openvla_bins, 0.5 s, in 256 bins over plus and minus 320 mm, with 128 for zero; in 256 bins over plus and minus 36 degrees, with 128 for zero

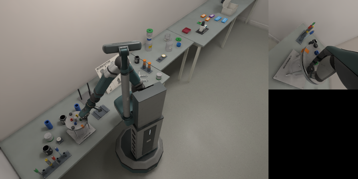R -399 231 1511, -10 53 84, -83 42 -37, 8, tips 7 29 124, 17 59 125, 7 45 63. Base. Camera 1502, 0 -65 -76

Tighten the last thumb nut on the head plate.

128 128 128 90 179 161 0 129 128 128 128 128 129 128 128 128 128 128 128
